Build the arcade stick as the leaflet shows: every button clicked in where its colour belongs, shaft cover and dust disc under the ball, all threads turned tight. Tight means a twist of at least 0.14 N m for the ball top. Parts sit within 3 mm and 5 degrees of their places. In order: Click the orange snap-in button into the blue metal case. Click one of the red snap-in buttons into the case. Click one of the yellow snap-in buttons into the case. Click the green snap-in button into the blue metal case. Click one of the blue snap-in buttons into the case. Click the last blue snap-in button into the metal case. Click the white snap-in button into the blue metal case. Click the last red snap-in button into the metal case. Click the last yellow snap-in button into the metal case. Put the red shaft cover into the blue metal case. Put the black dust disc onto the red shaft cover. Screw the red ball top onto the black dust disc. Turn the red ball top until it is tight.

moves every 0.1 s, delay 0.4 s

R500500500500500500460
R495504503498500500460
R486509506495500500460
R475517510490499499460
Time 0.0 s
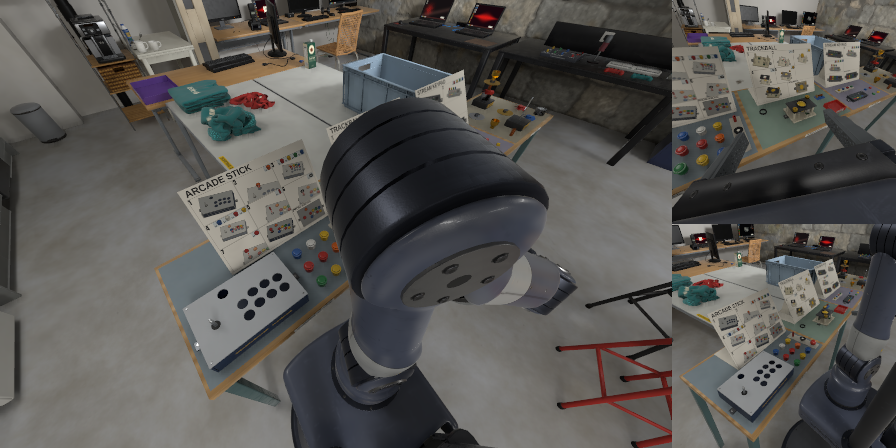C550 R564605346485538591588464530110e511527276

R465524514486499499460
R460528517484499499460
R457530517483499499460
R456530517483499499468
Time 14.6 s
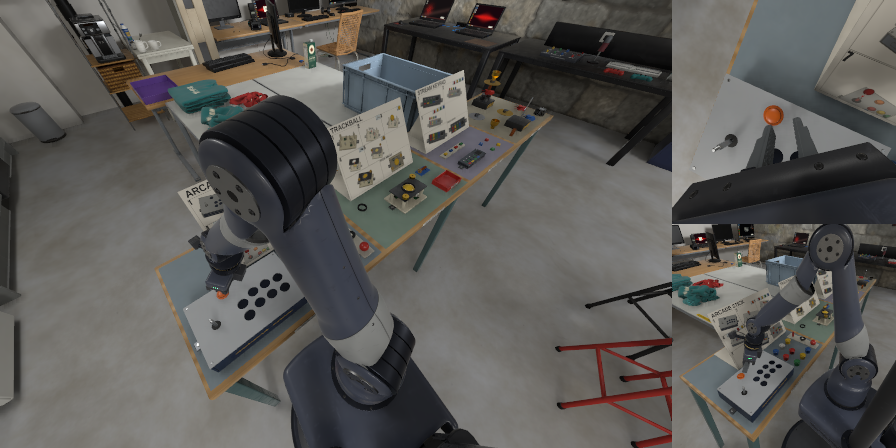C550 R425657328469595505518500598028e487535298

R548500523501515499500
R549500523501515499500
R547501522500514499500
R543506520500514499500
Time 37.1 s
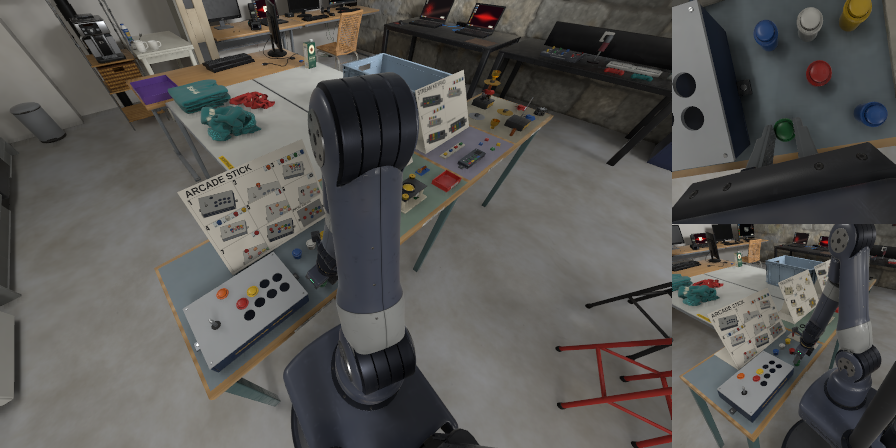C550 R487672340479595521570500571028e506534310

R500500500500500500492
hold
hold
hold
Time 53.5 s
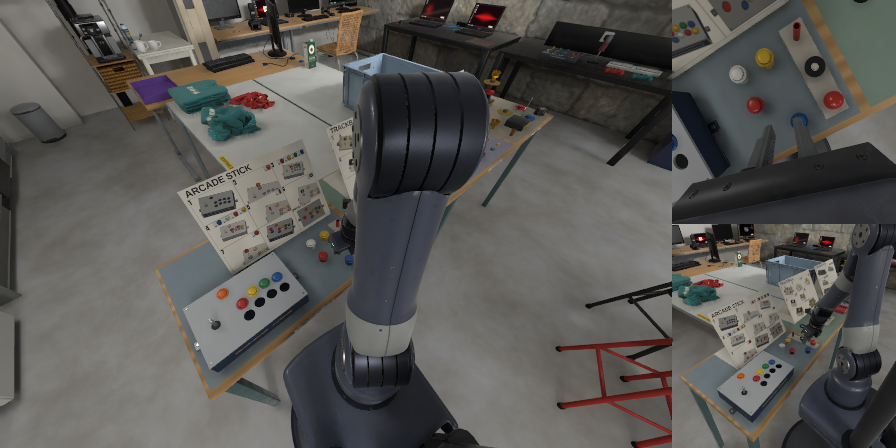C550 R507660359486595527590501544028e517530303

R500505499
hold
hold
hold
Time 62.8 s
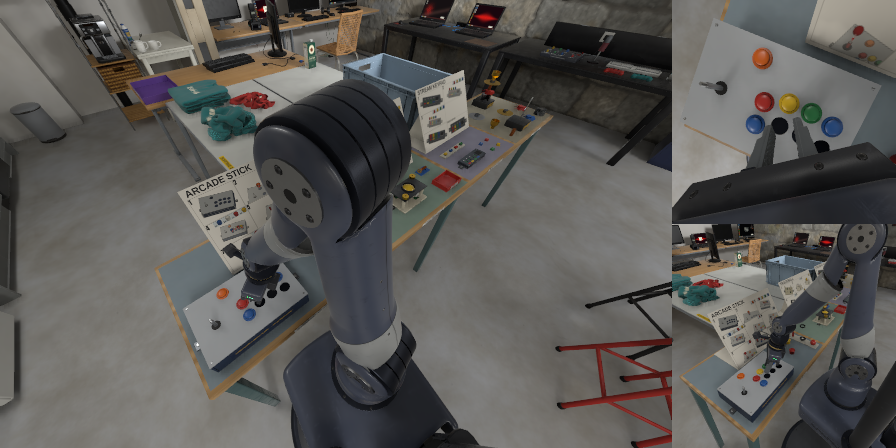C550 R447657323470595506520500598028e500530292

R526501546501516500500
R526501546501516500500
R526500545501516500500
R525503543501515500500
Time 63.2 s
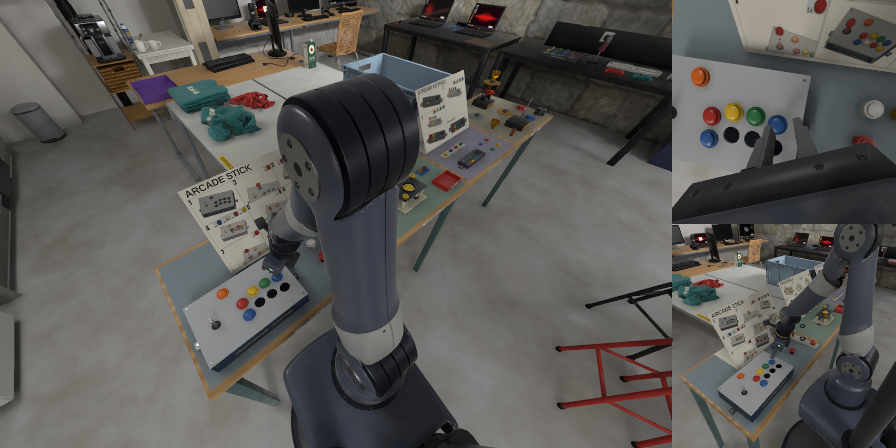C550 R458657343471595513542500591028e503531298

R522508537500514500500
R516515527500511500500
R509521515
R504521506
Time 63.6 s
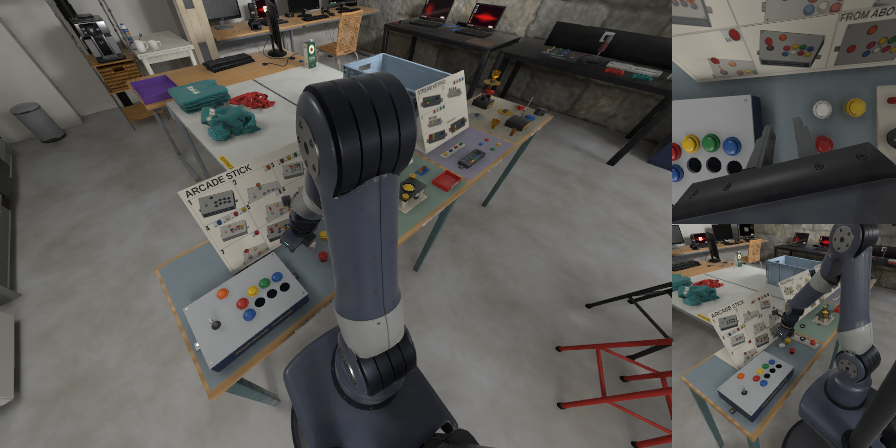C550 R470657365475594521564500577028e505534309

R502515502
R501508500
R501504499
R501502499
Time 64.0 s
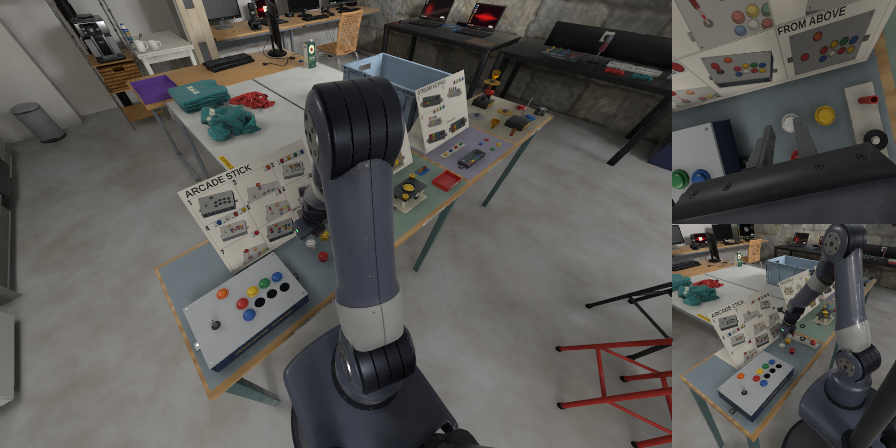C550 R475663374477594523573501568028e504537317

hold
hold
hold
hold
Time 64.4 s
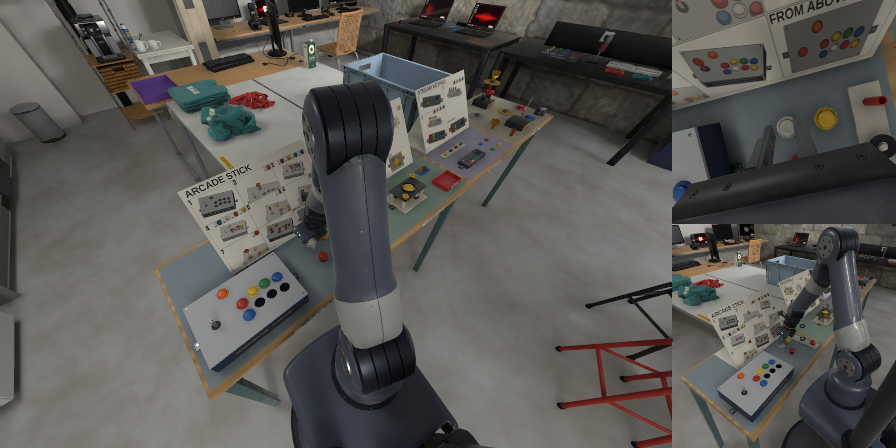C550 R476668375477594524573500568028e503539321

R500503500
R501507501
R501508501
R501507501
R500505500
R500503499
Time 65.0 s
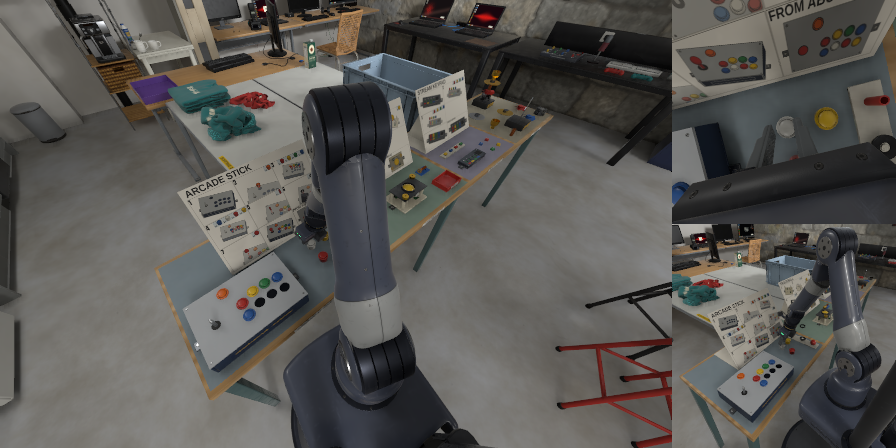C550 R476669375477594524573500568028e503540323

hold
hold
R501500500500500500492
hold
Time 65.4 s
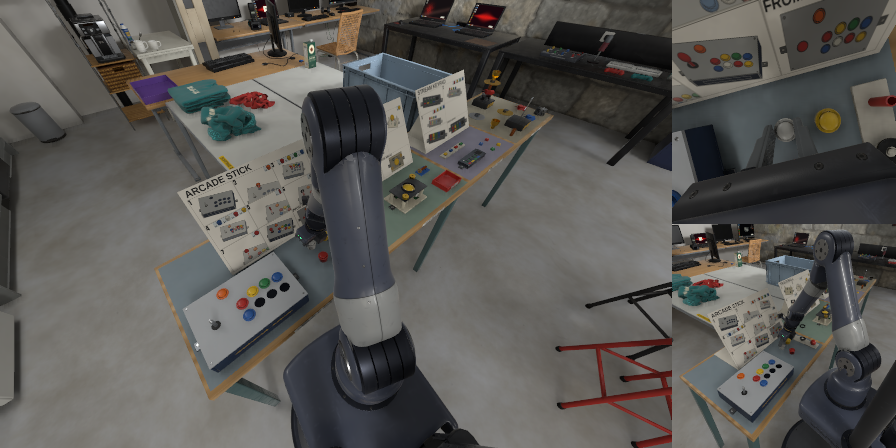C550 R476672375477594524573500568028e502542325

hold
R500500500500500500492
hold
R500500499500500500492
hold
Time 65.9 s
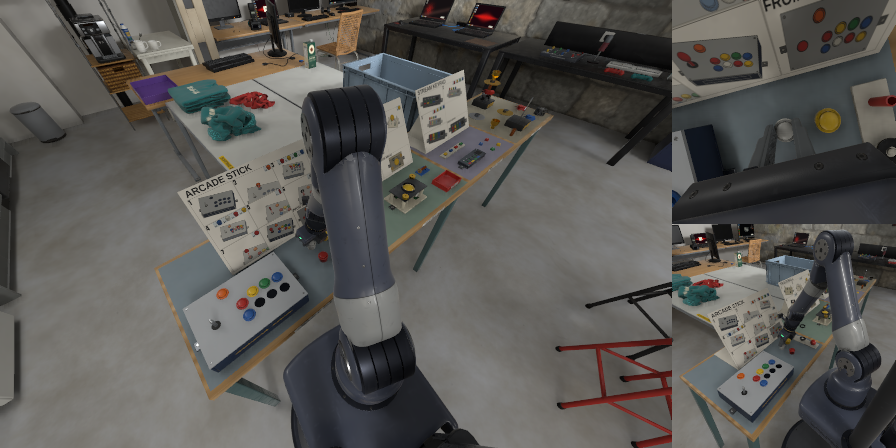C550 R476672375477594524573500568024e502542325

hold
hold
R501490500
R501477500
R500463499
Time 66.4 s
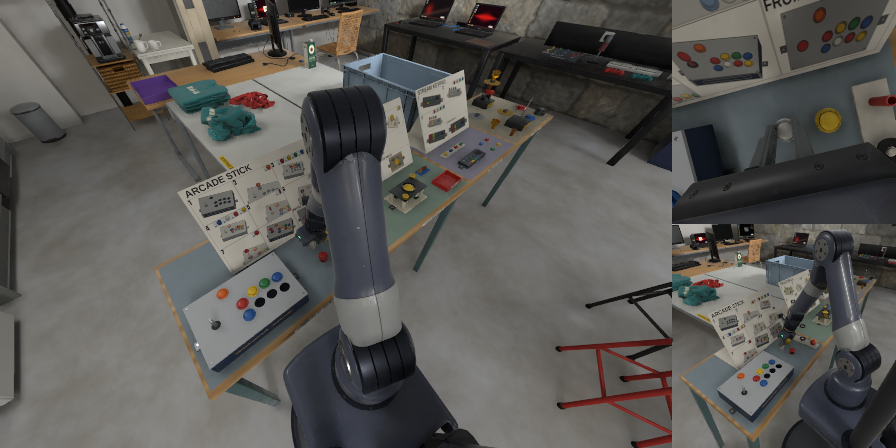C550 R476672375477594524573500568023e502542325

R497455496500499500500
R490461483500495500500
R483474468500489500500
R477487458500485500500
R474495452500484500500
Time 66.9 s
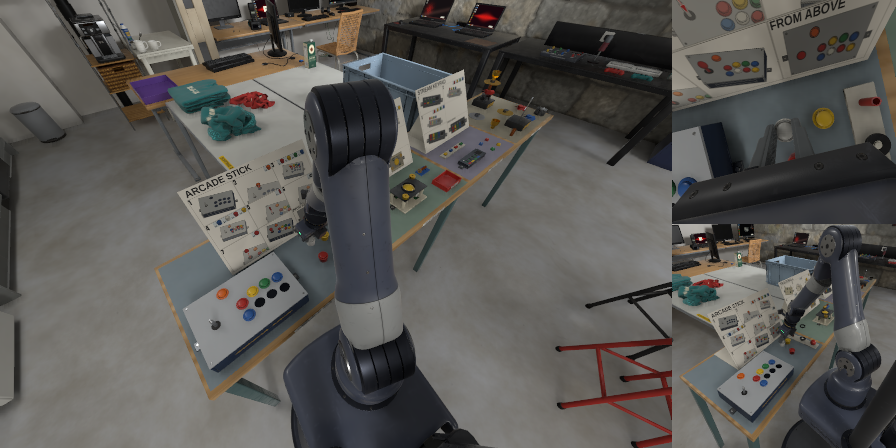C550 R476663375477594524573500568023e505537317

R473500451500484500500
R473500451499483501500
R473500451499483501500
R473500450499483501500
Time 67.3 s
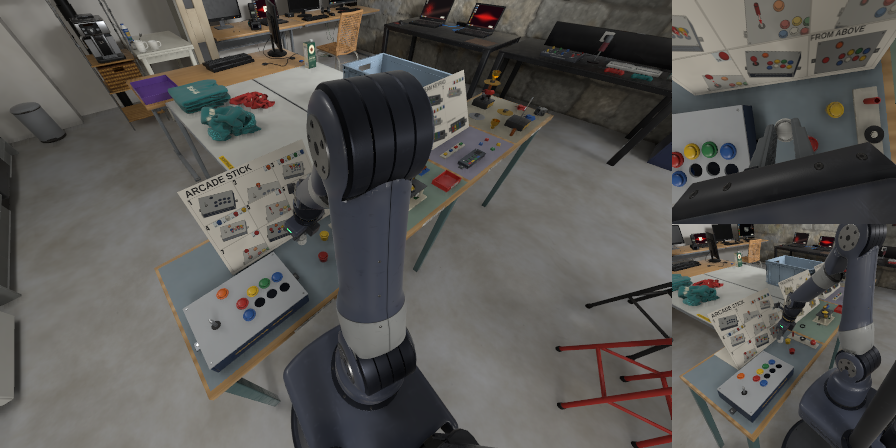C550 R469650363475594521563499578023e507531301

R473500451499483500500
R473501452499484500500
R478506460499487501500
R483510469499489501500
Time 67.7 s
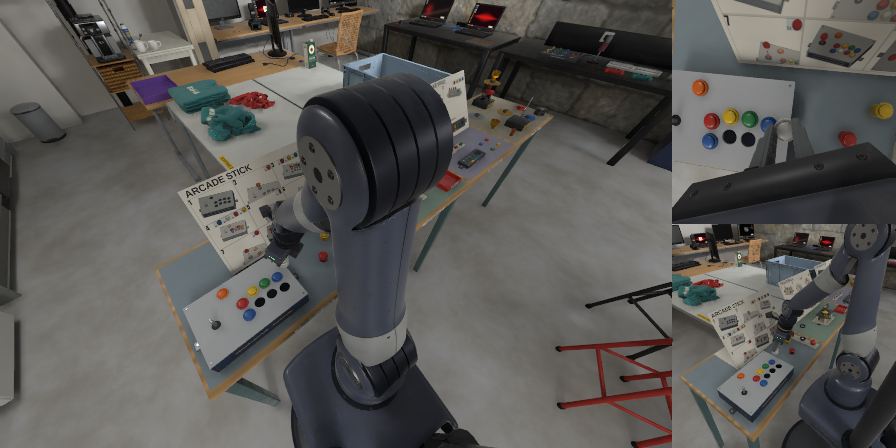C550 R456650339470594514539499592023e507529290

R491512483
R497512494
R500509500
R500505500
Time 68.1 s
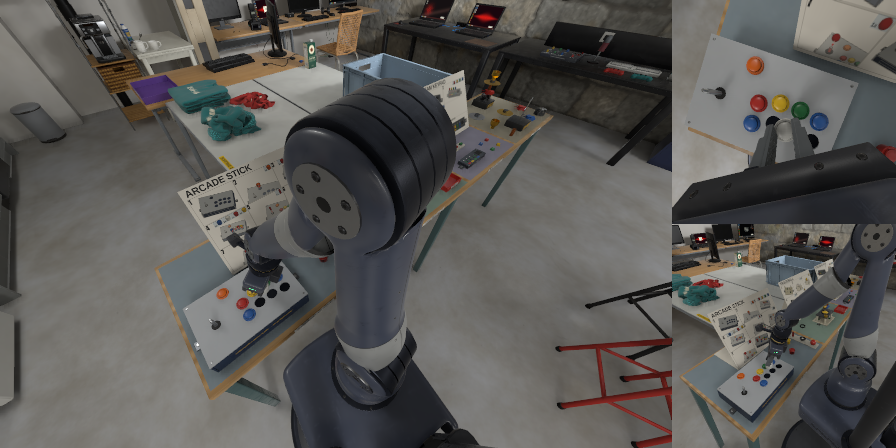C550 R447651322468595507520499598023e505528288

hold
R501500500500499500500
hold
hold
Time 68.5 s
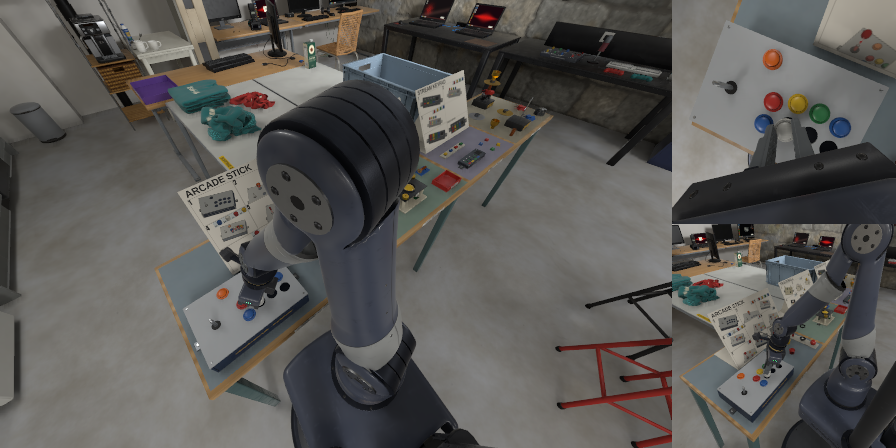C550 R444656318467594505516500599023e500530290

hold
hold
hold
hold
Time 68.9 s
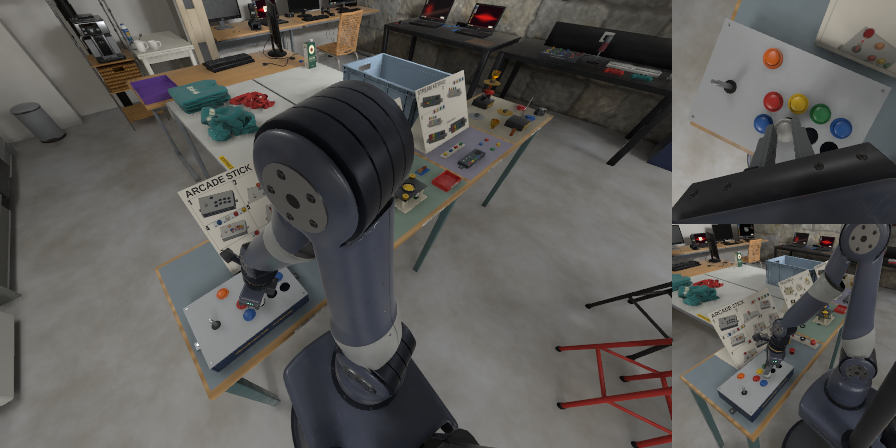C550 R444657318467594505515500599023e500530290

R500500501
R500501501
R500502501
R501503500
R501504500
R501505500
R500505501
R500505500
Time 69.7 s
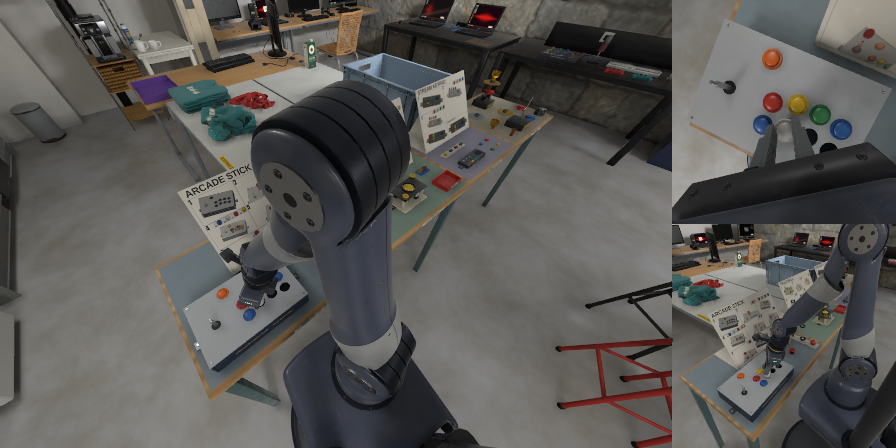C550 R444657318467594505515500599023e499530291

R501504500
R501504500
R501505500
R501505500
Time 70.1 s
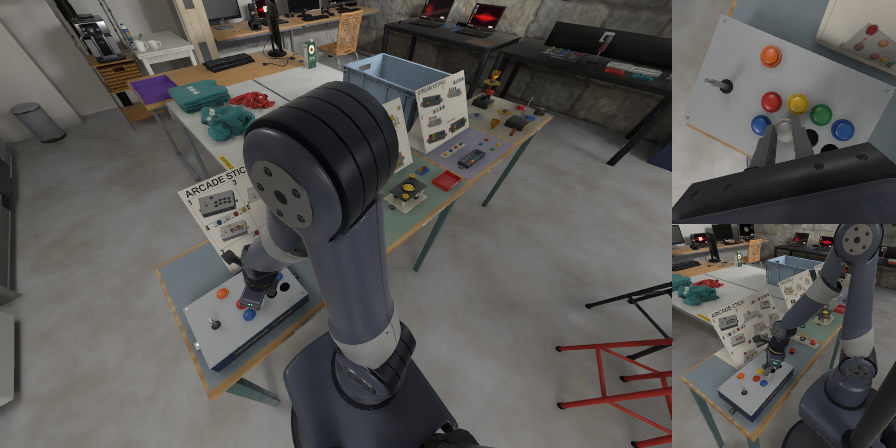C550 R444659318468594505515500599023e497531292

R501504500
R501504500
R500505500
R500505500
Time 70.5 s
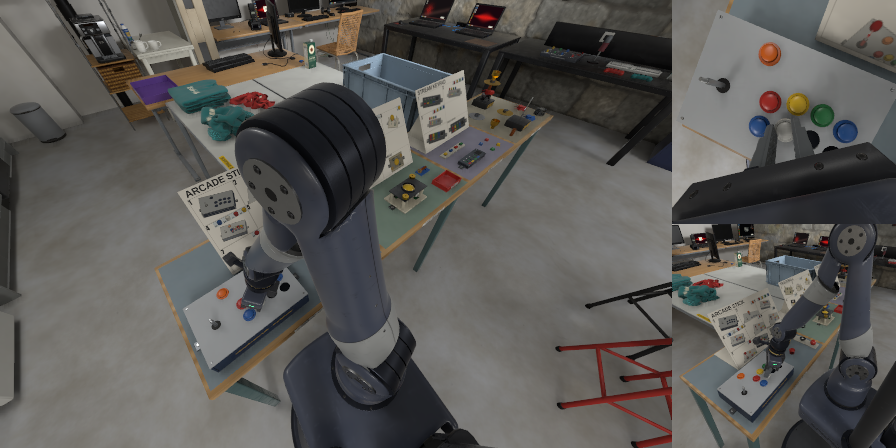C550 R444662318468594505515500599023e495532294

R500506500
R500508499
R500500500500500500500
hold
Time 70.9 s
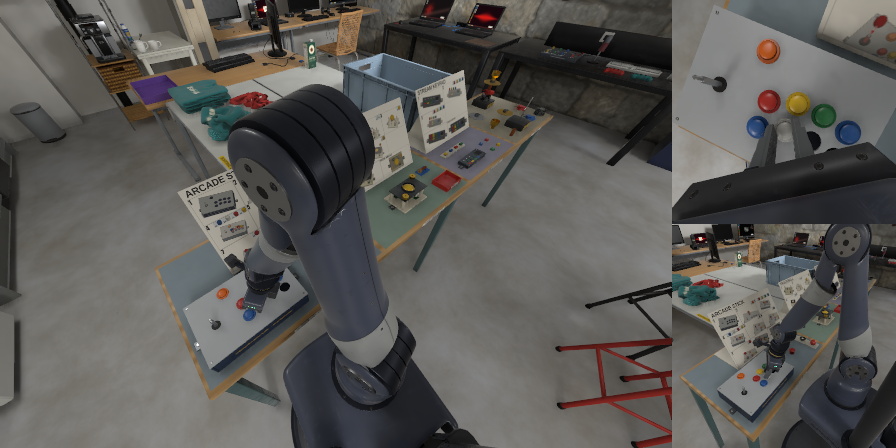C550 R444663318467594505515500599023e493532295

hold
hold
hold
hold
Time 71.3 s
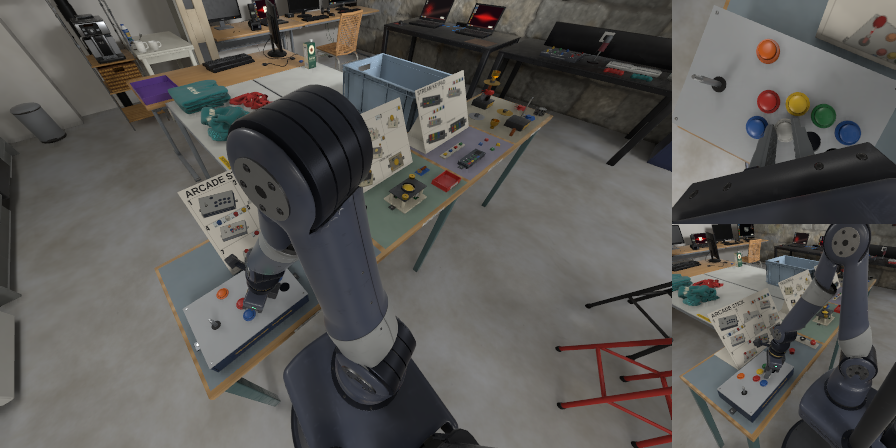C550 R444664318467594505515500599023e493532295

R500500499500500500510
R500500499500500500506
hold
hold
R501498500
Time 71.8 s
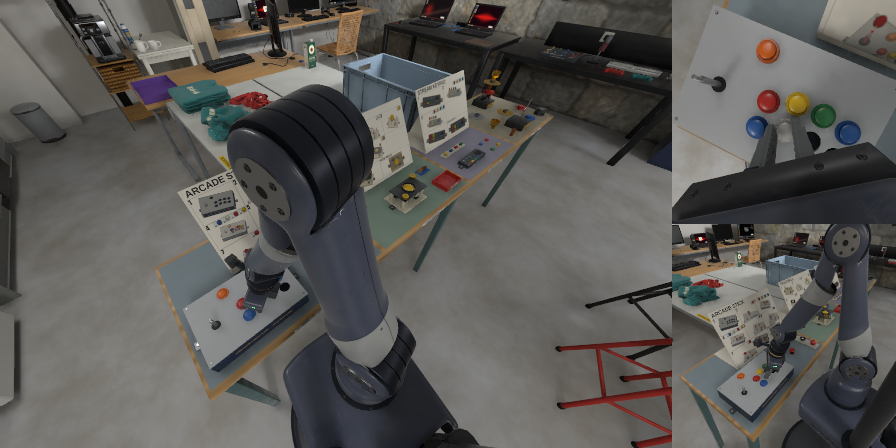C550 R444663318467594505515500599023e493532295

R501491501
R504483504500501500500
R514483514500506500500
R524489524500512500500
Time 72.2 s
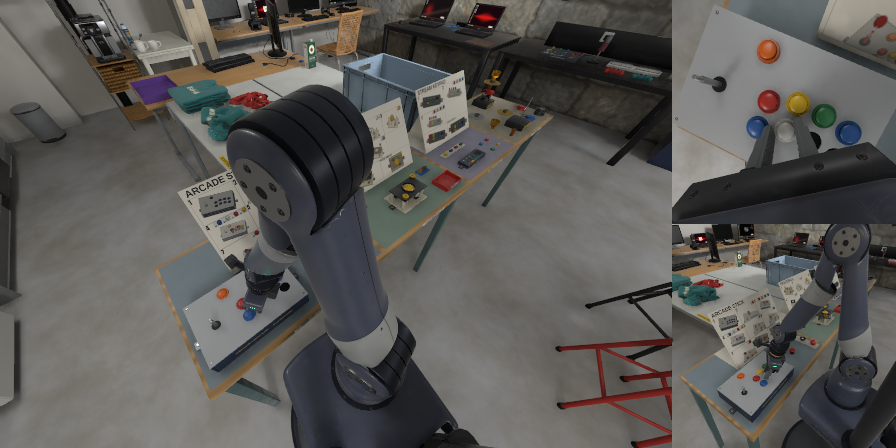C550 R444663318467594505515500599029e493532295

R530495531499516500500
R534498535500517499500
R535500535500517499500
R536501536500517499500
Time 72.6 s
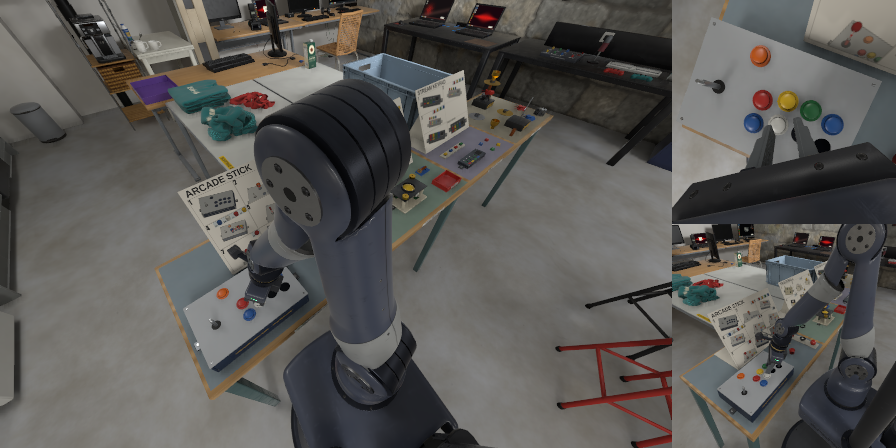C550 R449657324468594508523500597029e502530292

R536501536500517499500
R537501537500518499500
R537500537500518499500
R536501536501517499500
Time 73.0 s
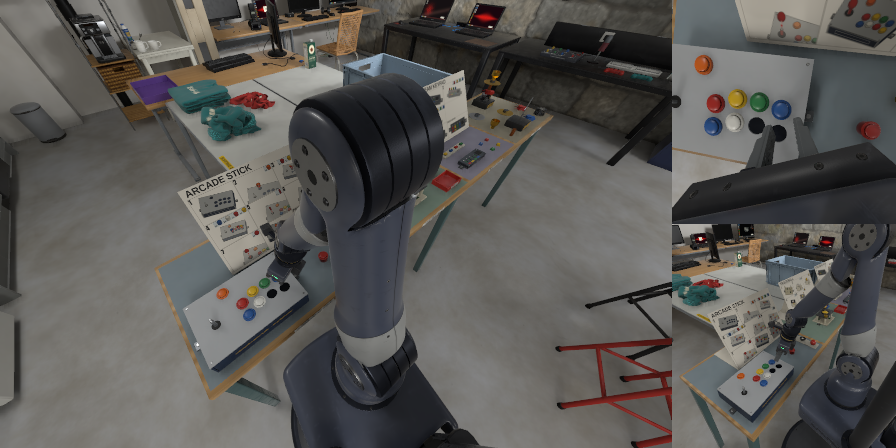C550 R462657337470595514544501590029e505529293

R531505531501516499500
R526510526500515499500
R517518517500509499500
R510523510
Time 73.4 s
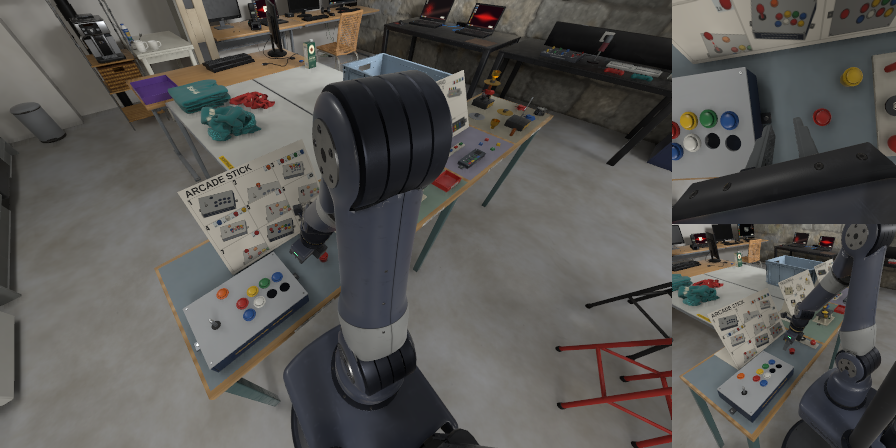C550 R477657353475595520566501575029e509530299

R505519504
R502512501
R501507499
R500504499
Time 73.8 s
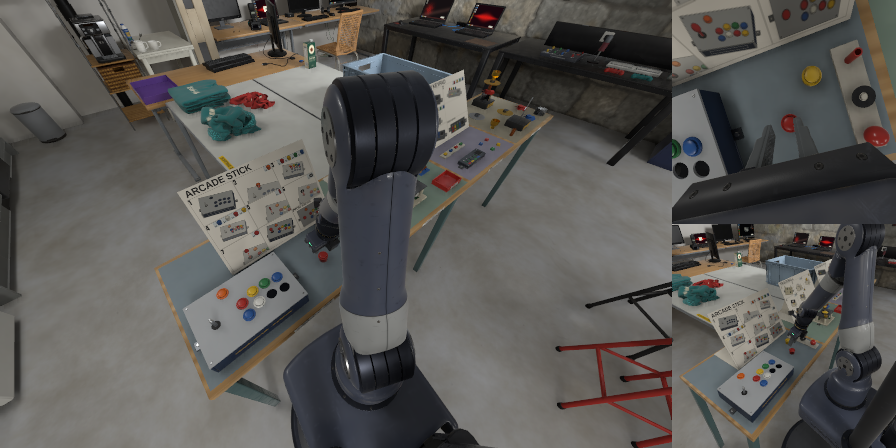C550 R487662362480595524578501563029e510532308

hold
hold
hold
hold
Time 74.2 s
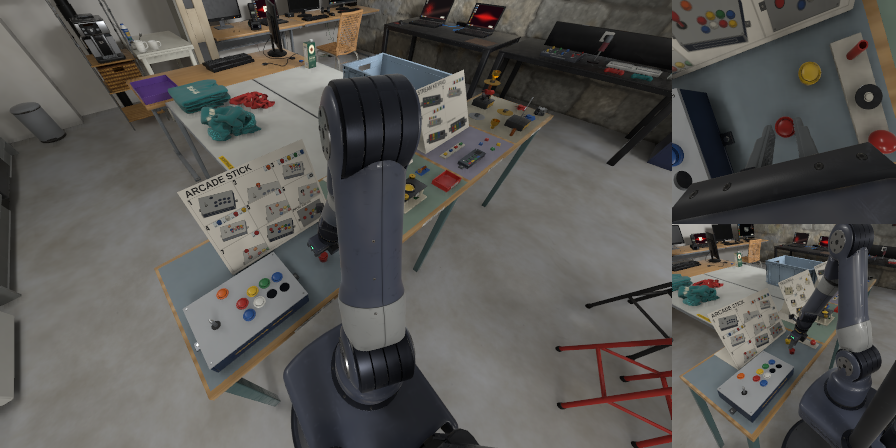C550 R488667363480595524578500563029e509535314

hold
R500504500
R500508501
R500509501
R500507500
R500504499
R500502499
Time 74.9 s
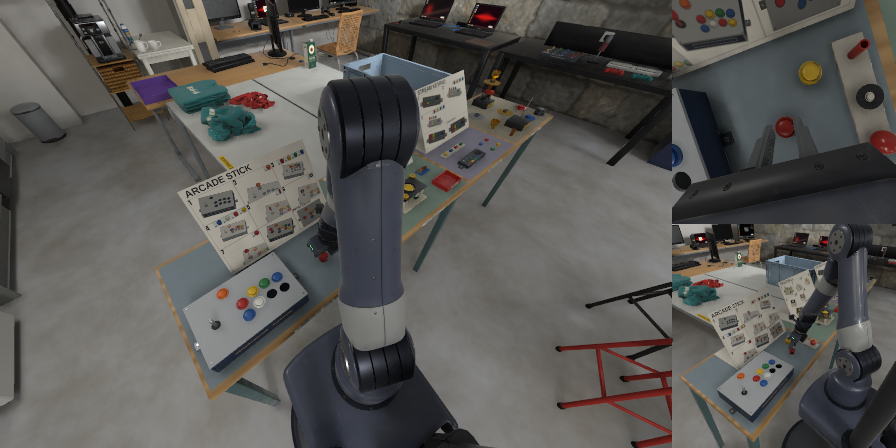C550 R487668363480595524578500563029e508536316

hold
R501500500
R501500500500500500492
hold
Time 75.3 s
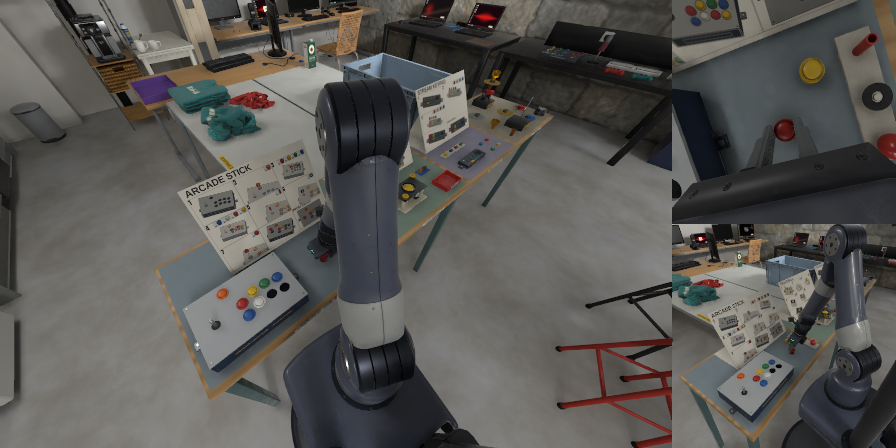C550 R487672363480595524578500563029e507538319

R500500500500500500492
hold
hold
R500500500500500500492
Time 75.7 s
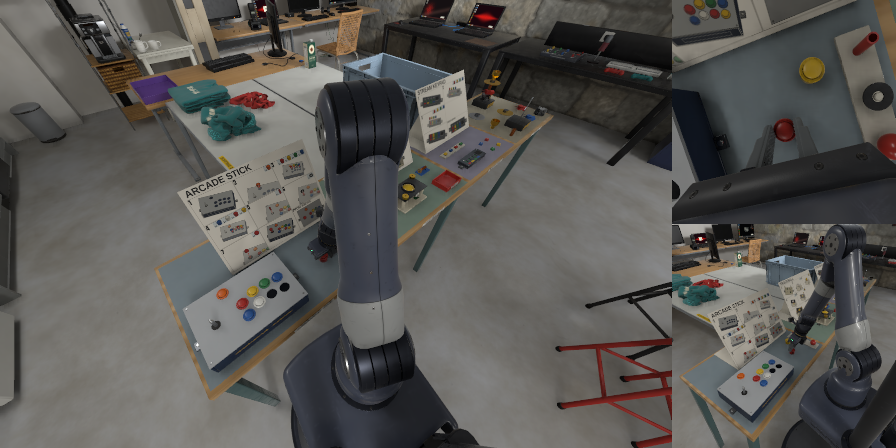C550 R487672363480595524578500563025e507538319

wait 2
R500491500
R500480500
R500467500
R499460498
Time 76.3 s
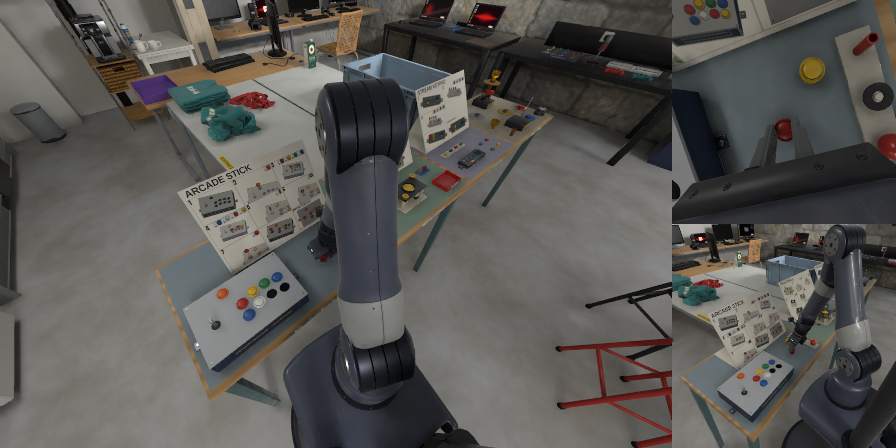C550 R487672363480595524578500563023e507538319

R493461491500496500500
R484469482500492500500
R475483474500488500500
R470494468500484500500
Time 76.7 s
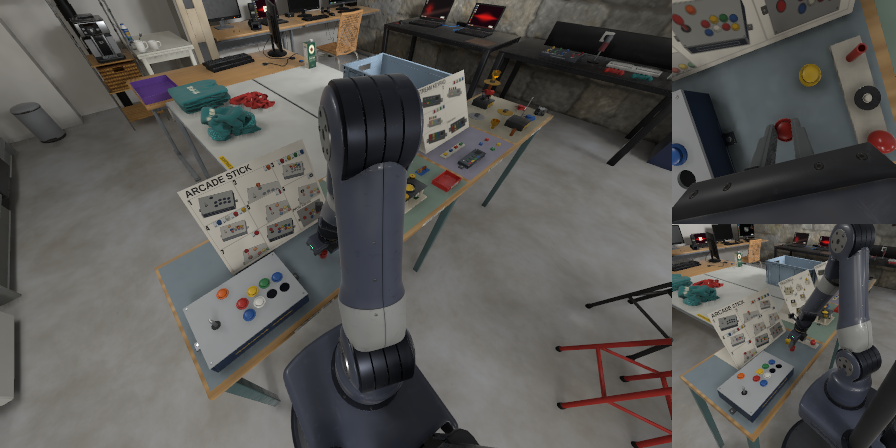C550 R487664363480595524578500563023e509534311

R467499465499483500500
R466499464499483501500
R466500464500483501500
R466500464500483501500
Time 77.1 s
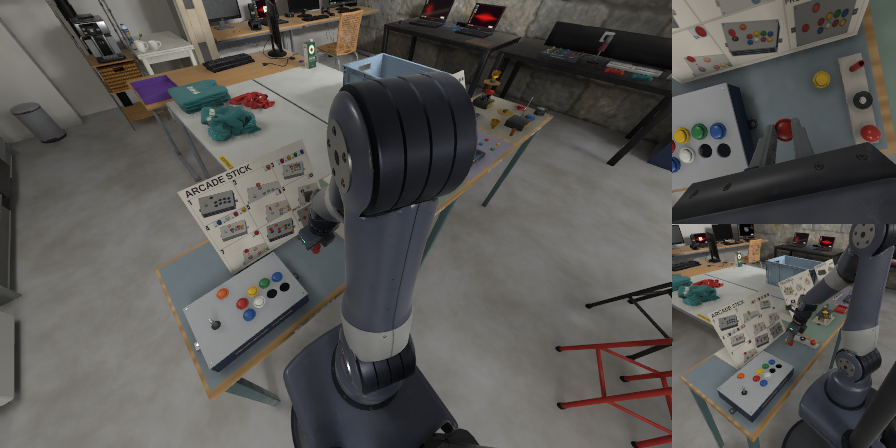C550 R481651356478595522570499571023e512529294

R466500464499483501500
R468501466499484501500
R476507473499487500500
R485513484499492500500
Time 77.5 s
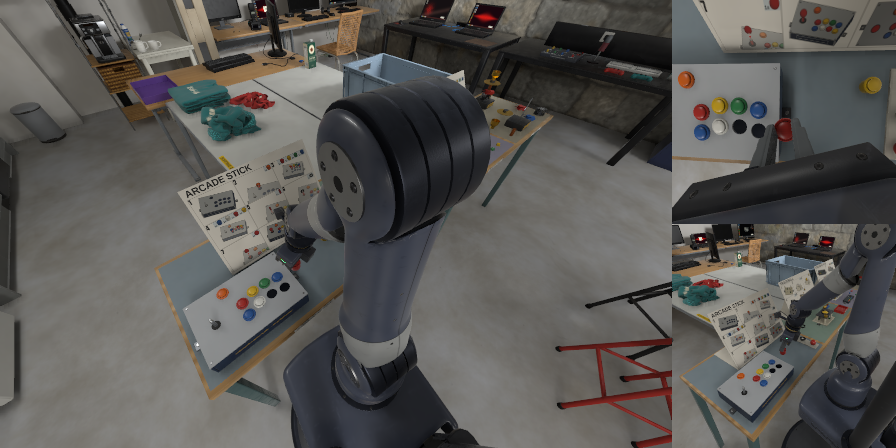C550 R464650338473595516547499588023e510528288

R493513493499496501500
R498510498
R501506500
R501504500
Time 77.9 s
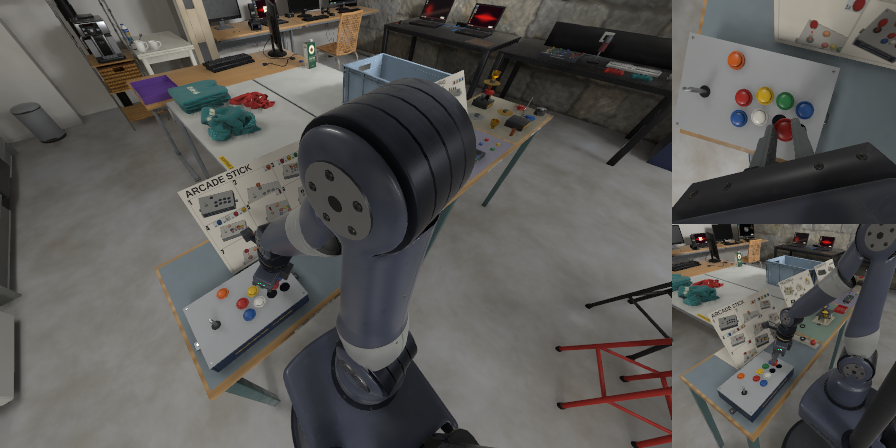C550 R453652326471595510530499596023e508528287

hold
hold
hold
hold
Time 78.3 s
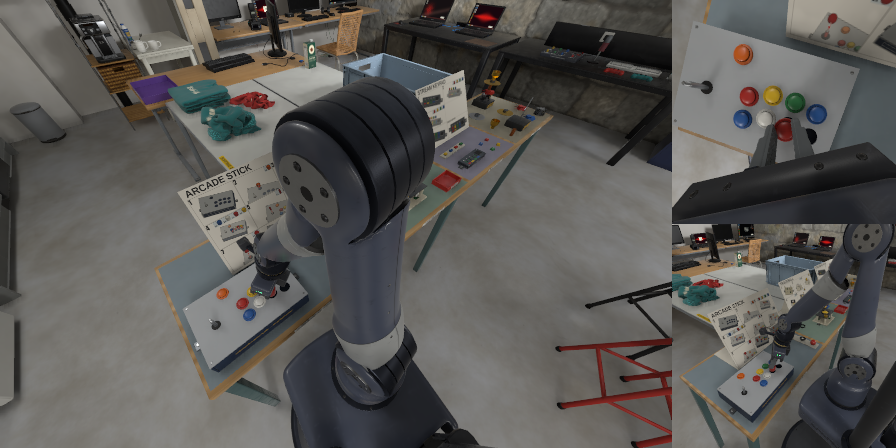C550 R452656324470595508526500596023e503529291

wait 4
R500500501
R500502501
R501504501
R501504500
R501505500
R501505500
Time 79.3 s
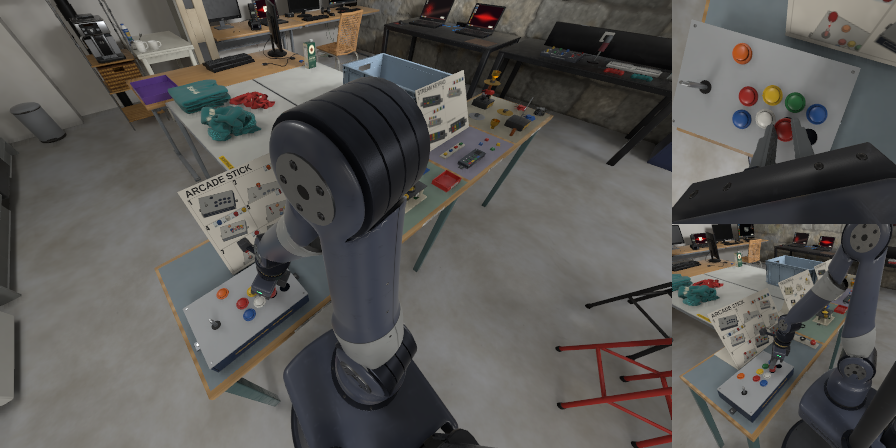C550 R451657324470595508526500596023e503529291

R501505500
R500505500
R500505500
R501505500
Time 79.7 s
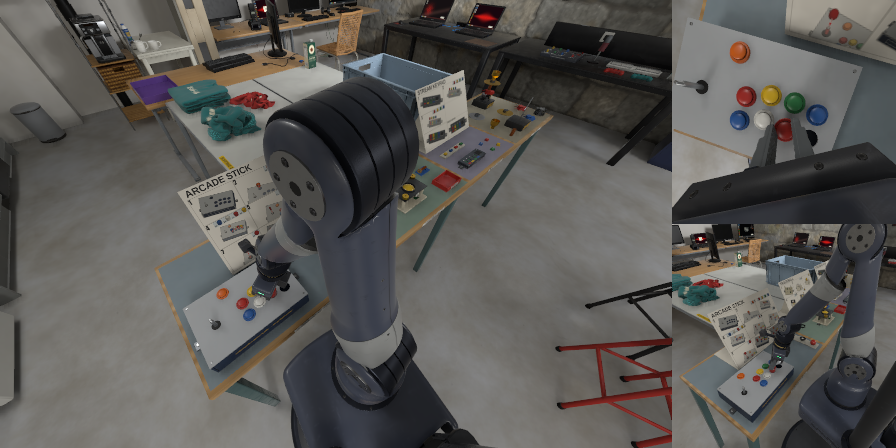C550 R452659325470595508526500597023e500530293

R501505500
R501505500
R500504500
R501505500
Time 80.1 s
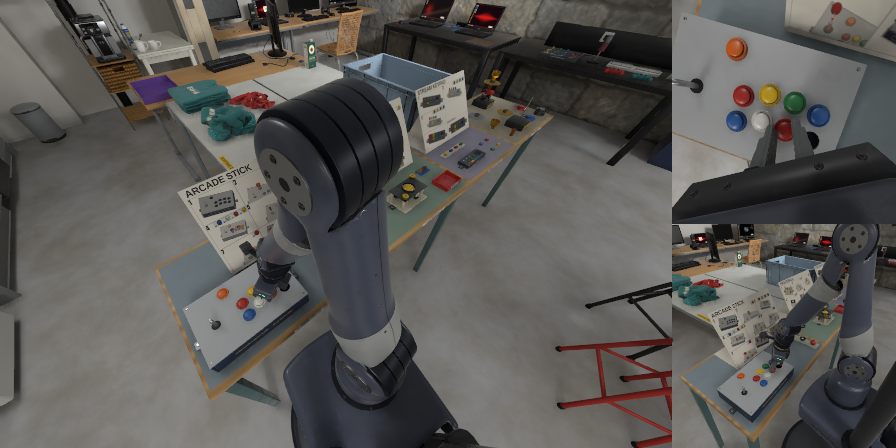C550 R451661325470595508526500596023e499531295

R501506500
R501508500
R500500500500500500500
hold
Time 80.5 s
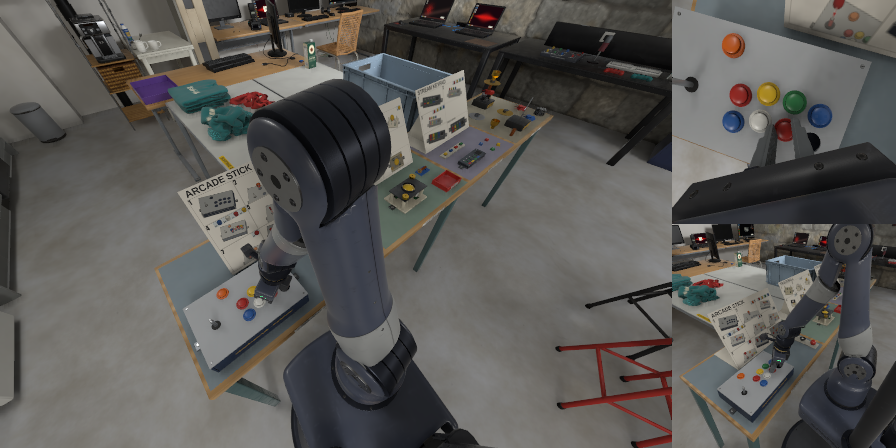C550 R452663325470595508526500596023e497531297

hold
hold
hold
hold
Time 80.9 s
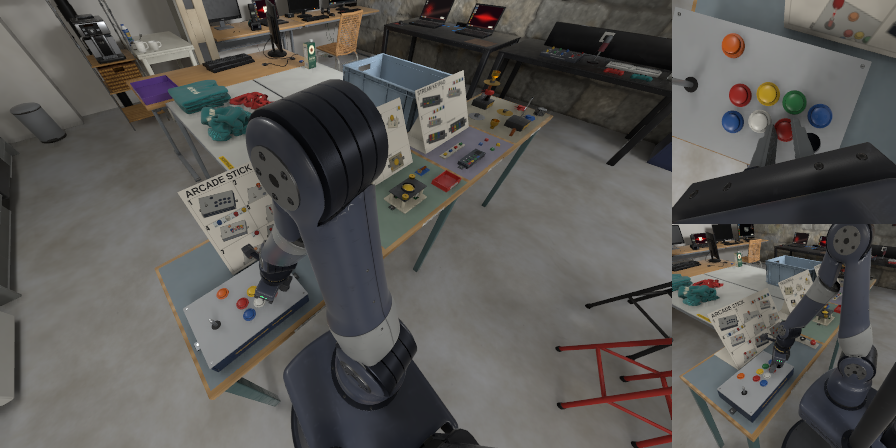C550 R452664325469595508526500596023e496532297

R500500500500500500510
R500500500500500500506
hold
R501493501
R502484503
R509482514500505500500
